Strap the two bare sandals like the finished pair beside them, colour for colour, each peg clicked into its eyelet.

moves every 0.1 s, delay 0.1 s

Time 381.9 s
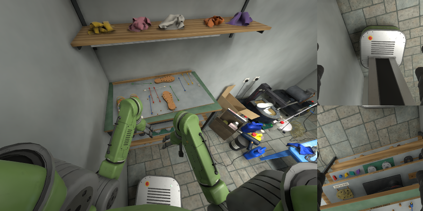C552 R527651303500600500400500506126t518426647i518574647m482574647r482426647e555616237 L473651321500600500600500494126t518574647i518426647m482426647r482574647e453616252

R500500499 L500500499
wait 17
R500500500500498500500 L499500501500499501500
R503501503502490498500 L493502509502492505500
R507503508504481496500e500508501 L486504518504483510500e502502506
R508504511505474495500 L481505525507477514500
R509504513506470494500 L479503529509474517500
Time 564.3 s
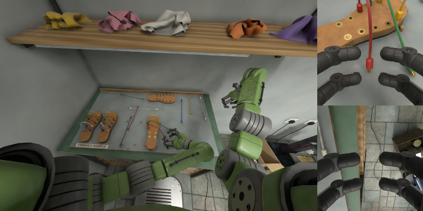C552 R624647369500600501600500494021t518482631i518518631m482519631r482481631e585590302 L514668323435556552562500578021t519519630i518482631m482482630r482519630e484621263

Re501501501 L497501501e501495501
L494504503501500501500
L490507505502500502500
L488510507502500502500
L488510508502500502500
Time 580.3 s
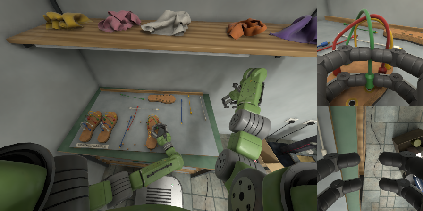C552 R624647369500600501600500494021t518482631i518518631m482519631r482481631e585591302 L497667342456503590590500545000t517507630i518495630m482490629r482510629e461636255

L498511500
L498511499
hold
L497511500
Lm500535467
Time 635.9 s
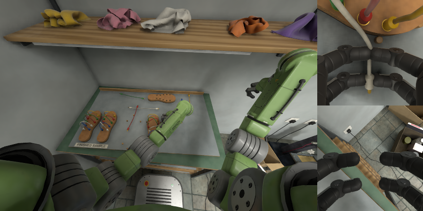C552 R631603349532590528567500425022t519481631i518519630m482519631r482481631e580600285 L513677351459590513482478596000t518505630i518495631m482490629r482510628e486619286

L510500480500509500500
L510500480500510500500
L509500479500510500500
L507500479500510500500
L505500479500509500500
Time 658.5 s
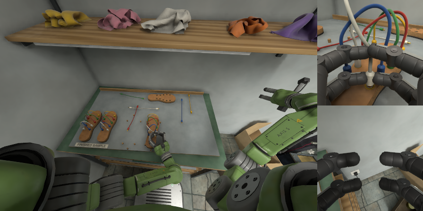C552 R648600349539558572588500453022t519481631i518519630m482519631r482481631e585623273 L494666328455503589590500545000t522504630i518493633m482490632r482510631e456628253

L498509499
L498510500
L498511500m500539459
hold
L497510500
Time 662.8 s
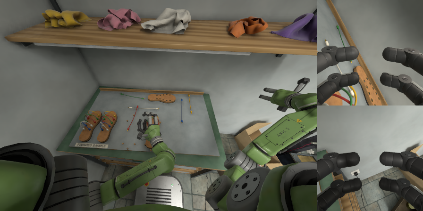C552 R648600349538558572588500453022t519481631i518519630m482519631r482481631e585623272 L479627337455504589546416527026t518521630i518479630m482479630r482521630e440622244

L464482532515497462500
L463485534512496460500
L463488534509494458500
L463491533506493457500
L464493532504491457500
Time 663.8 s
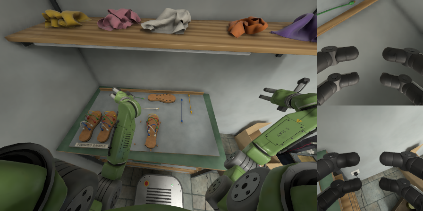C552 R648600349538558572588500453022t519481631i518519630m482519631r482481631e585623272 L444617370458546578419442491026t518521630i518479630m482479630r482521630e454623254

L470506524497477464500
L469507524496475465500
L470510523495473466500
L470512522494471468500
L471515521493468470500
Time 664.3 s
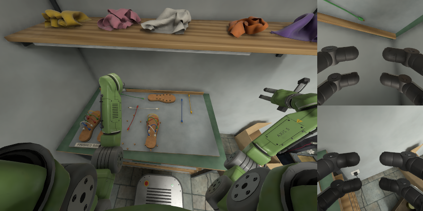C552 R648600349538558572588500453022t519481631i518519630m482519631r482481631e585623272 L429622383469575559411498455026t518521630i518479630m482479630r482521630e451615280

L471516521492467472500
L472518519491466475500
L472521517490465477500
L474523515490464481500
L476524513489465483500
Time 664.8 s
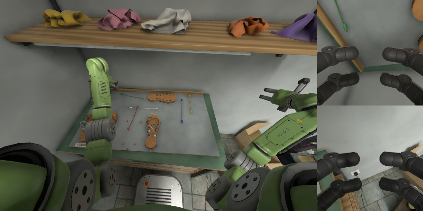C552 R648600349538558572588500453022t519481631i518519630m482519631r482481631e585623272 L415632393483594530459521411026t518521630i518479630m482479630r482521630e441602304

L477528511488465486500
L478529510488466488500
L483524507490473491500
L489516504494482494500
L494508501498491497500
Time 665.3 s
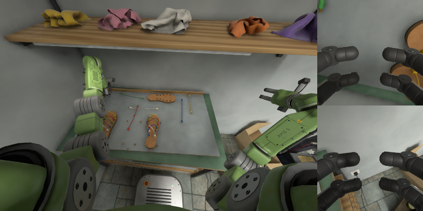C552 R648600348539558572588500453022t519481631i518519630m482519631r482481631e585623271 L404646397498600502521503402026t518521630i518479630m482479630r482521630e430589322

hold
hold
hold
hold
hold
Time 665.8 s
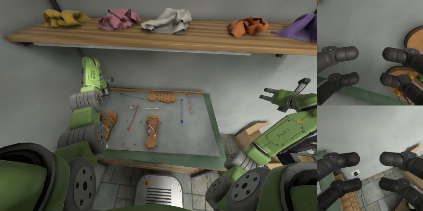C552 R648600348539558572588500453022t519481631i518519630m482519631r482481631e585623271 L403648398501600500529500404026t518521630i518479630m482479630r482521630e427587325

L501500499
hold
L501499498
hold
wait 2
B500497496
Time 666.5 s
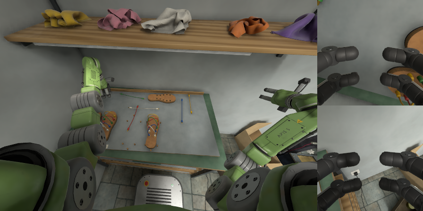C552 R648600348539558572588500453022t519481631i518519630m482519631r482481631e585623271 L403648398500600500528500404026t518521630i518479630m482479630r482521630e428587325

B501489484
B501478466
B501468450
B501461438
B501456432
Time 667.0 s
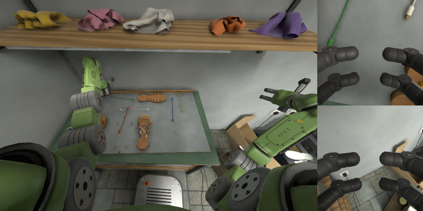C552 R649600348539557572588500453022t519481631i518519630m482519631r482481631e585623273 L405649398501600500528500404026t518521630i518479630m482479630r482521630e426587323

L502498497500500501500 B500456431
B500459436
Re499499501 Le500503502 B500466447
B501476461
B500488479
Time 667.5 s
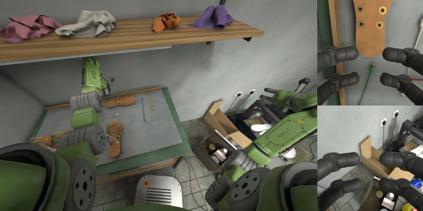C552 R647601348538558572588501453022t519481631i518519630m482519631r482481631e581623272 L402648398499600500528500404026t518521630i518479630m482479630r482521630e423587323

hold
hold
hold
hold
hold
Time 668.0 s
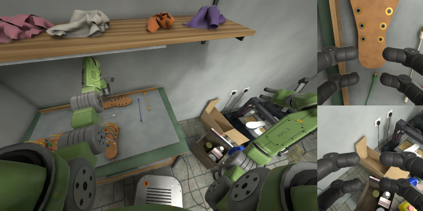C552 R648599348539557572588500453022t519481631i518519630m482519631r482481631e586622271 L404649398500600500529500404026t518521630i518479630m482479630r482521630e429588325

L504497498
hold
hold
hold
R498499499 L499501498
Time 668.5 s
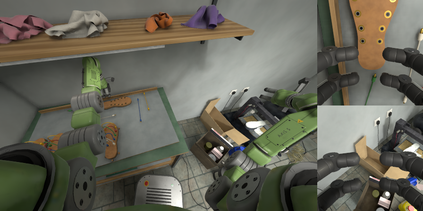C552 R648600349538558572588500453022t519481631i518519630m482519631r482481631e585622271 L403648398500600500528500404026t518521630i518479630m482479630r482521630e428588325

R500505499e500506501 L500505498e500505501
R501514499e500514501 L501513498e500513501
R501522499e499521500 L501520499e500519501
R500524499e499523500 L500524499e500522501
R499523499e499523500 L500523499e500522501
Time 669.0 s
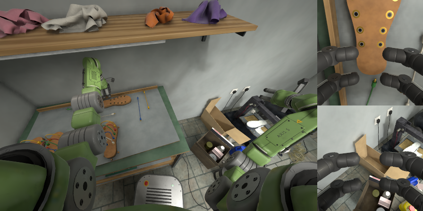C552 R648601349538558572588500453022t519481631i518519630m482519631r482481631e585622271 L403649398500600500528500404026t518521630i518479630m482479630r482521630e428587325

R499518499e501521502 L500519498e500520501
R500510498e502514503 L500510498e500513501
hold
hold
hold
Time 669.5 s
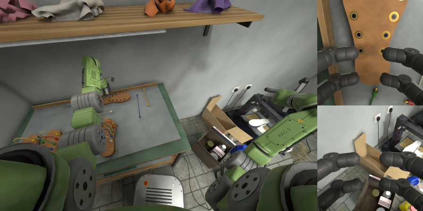C552 R648600348539557572588500453022t519481631i518519630m482519631r482481631e585622271 L403648398500600500528500404026t518521630i518479630m482479630r482521630e428588324

hold
Lt500501500i500499500m500499500r500501500
L500497499t500506500i500493500m500493500r500507500
L500495499t500512502i500488502m500488502r500512502
Lt500514507i500484510m500484510r500517510
L500498498t500516515i500485515m500485515r500515515
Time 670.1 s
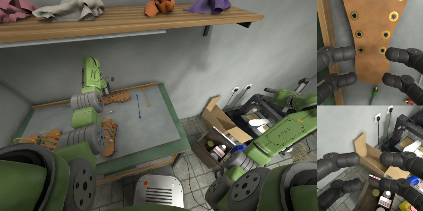C552 R648600348539558572588500453022t519481631i518519630m482519631r482481631e585622271 L403647398500600500528500404037t518527631i518474631m482474631r482526631e428587325

L499501498t500515513i500481513m500481513r500519513
L499503499t500517508i500484507m500484507r500516507
L500503499t500512503
Lm500494501r500506501
hold
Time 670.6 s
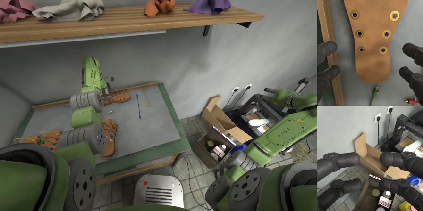C552 R648600348539558572588500453022t519481631i518519630m482519631r482481631e585622271 L403648398500600500528500404087t518551647i518449646m482449646r482551646e428587325

Li500499500
L500499498
hold
L500499498
hold
L500499498
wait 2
L501504497
L501509496t500497500i500503500m500502500r500498500
L502516495t500495500i500504500m500504500r500495500
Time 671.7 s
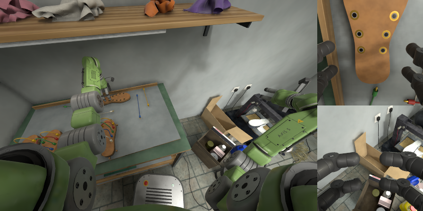C552 R648600348539558572588500453022t519481631i518519630m482519631r482481631e585622271 L403648398500600500528500404091t518554647i518447646m482446647r482554647e428588325

L502520496i500504500m500504500
L503523496t500499500i500504500r500497500
L502520497500499500500t500492500i500515500m500514500r500487500
L500514498t500499500i500501500m500502500r500499500
L500510499t500493500i500512500m500513500r500487500
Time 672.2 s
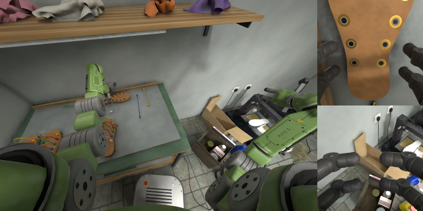C552 R648600348539558572588500453022t519481631i518519630m482519631r482481631e585622271 L404659397500600500529500404079t518549647i518454646m482452647r482548647e429594323

Lt500503500i500494500m500495500r500505500
hold
Li500492500
L500499498t500495496i500499500m500507492r500493492
Lt500489491i500500499m500511489r500489489
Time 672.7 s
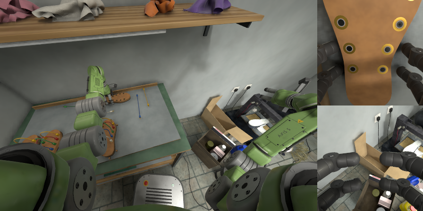C552 R648600348539558572588500453022t519481631i518519630m482519631r482481631e585622271 L404661397500600500529500404080t518548647i518452647m482453647r482547647e429595323

Lt500488488i500500499m500512487r500488487
Lt500487487i500499500m500502499r500489489
Lt500489495i500507501m500506501r500495501
Lt500490503i500522499m500519499r500487502
Lt501490505i500534494m500535489r500481499
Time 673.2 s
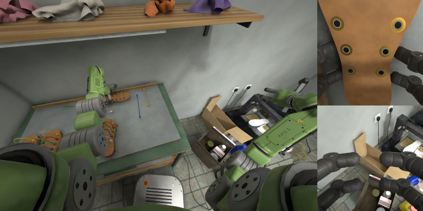C552 R648600348539558572588500453022t519481631i518519630m482519631r482481631e585622271 L404662397500600500529500404065t518533633i518452646m482457639r482534633e429595323

Lt501486501i500534492m500536487r500475493
Lt500482497i500529494m500532489r500472491
Lt500480495i500526495m500529490r500470490
hold
Lm500528491
hold
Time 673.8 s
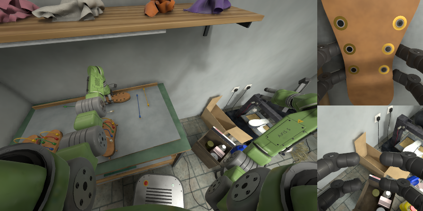C552 R648600348539558572588500453022t519481631i518519630m482519631r482481631e585622271 L404662397500600500529500404061t518536641i518459646m482463639r482536639e428595323

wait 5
L500495498
L501491498500501500500
L503487498500503500500
L507486498500508500500
L513492498500516501500
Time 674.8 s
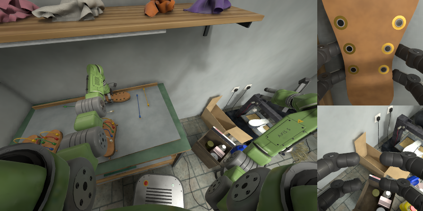C552 R648600348539558572588500453022t519481631i518519630m482519631r482481631e585622271 L405658397500600500526500404061t518536641i518459647m482463639r482536639e429595323

L519498497500524501500
R500500499 L524505496500529500500
L525506497501532500500
L526507496501533500500
Re500501501 L526506495501532499500e513505494
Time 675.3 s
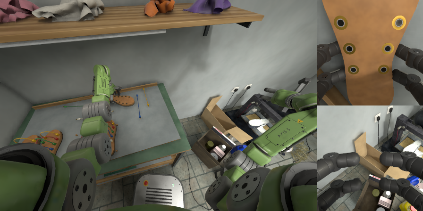C552 R648600348539558572588500453022t519481631i518519630m482519631r482481631e585623271 L415660396499600501479501402061t518536641i518459647m482463639r482536639e434598321

L525505494500531499500i500528494
L524504493500530499500
L524504493501531498500
L525503493501532498500
L526504492501533498500
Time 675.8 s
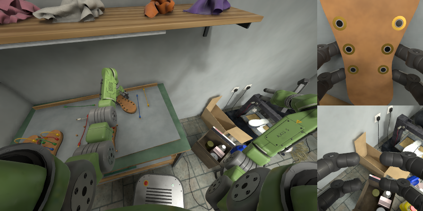C552 R648601348539558572588500453022t519481631i518519630m482519631r482481631e585623271 L428662394502600502430503428061t518535641i518459646m482462639r482536639e440602317

L526504491502532497500
L526504491502531497500
L526505491502530497500
L527505491503531496500
L528504490503532495500
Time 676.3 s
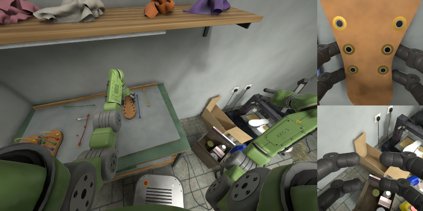C552 R648601349539558572588500453022t519481631i518519630m482519631r482481631e585623272 L441662391506600502403506477060t518535641i518459646m482462639r482535639e446604313

L529504491503532495500
L530504492504531495500
L531502493504531495500t500483496m500531490r500472491
L531502493505531495500
L529501493505530495500m500532489
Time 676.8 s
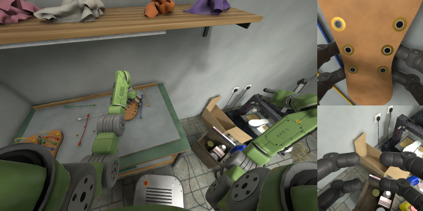C552 R648601349539558572588500453022t519481631i518519630m482519631r482481631e585623272 L456662388512599502407511534060t518535640i518459646m482462640r482535639e450606309

L529499493505530494500
L530498494506530494500
L531496495507531495500
L532496495507532495500
L533495496508533495500
